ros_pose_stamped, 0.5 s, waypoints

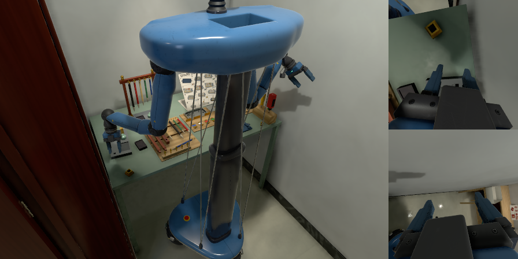R -2 -637 1221, -61 -47 -64, -71 -3 70, 94. L 334 476 904, -24 10 -97, 37 93 0, 46. Base. Camera -793 554 1851, 69 -38 -61, -49 -87 -1
right_pose: {position: {x: -0.0020, y: -0.6372, z: 1.2215}, orientation: {x: 0.710, y: -0.562, z: -0.104, w: 0.410}}
right_gripper: {position: 0.0940}
left_pose: {position: {x: 0.3339, y: 0.4764, z: 0.9044}, orientation: {x: -0.186, y: -0.974, z: -0.026, w: 0.130}}
left_gripper: {position: 0.0461}
base: {forward: 0.0000, left: 0.0000, turn_left: 0.000}

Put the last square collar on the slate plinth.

right_pose: {position: {x: -0.0024, y: -0.6358, z: 1.2221}, orientation: {x: 0.710, y: -0.562, z: -0.104, w: 0.411}}
left_pose: {position: {x: 0.2958, y: 0.4653, z: 0.9162}, orientation: {x: -0.070, y: -0.988, z: -0.017, w: 0.136}}
left_gripper: {position: 0.0521}
base: {forward: 0.0000, left: 0.0002, turn_left: 0.001}
